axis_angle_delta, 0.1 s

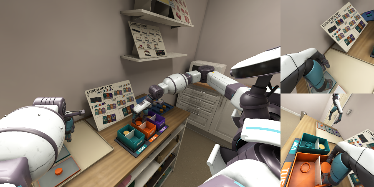R 661 -14 70, 0 4 -100, 45 89 3, 26, tips 21 25 153, 22 89 155, 9 55 81. L 754 410 156, 0 0 -100, -92 39 0, 43, tips 22 -26 153, 34 -90 155, 9 -90 154. Base. Camera 178 552 628, 60 -69 -41, -73 -68 7

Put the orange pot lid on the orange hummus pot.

right position: 0.0 0.0 -0.2; gripper: 1.1; thumb: 0.2 0.7 -0.1; index: 0.0 -0.7 -0.1; middle: 0.0 0.1 -0.1
left position: 0.0 0.0 0.0; gripper: 4.4; thumb: 0.0 0.0 0.0; index: 0.0 0.0 -0.1
base: 0.0 0.0 0.0
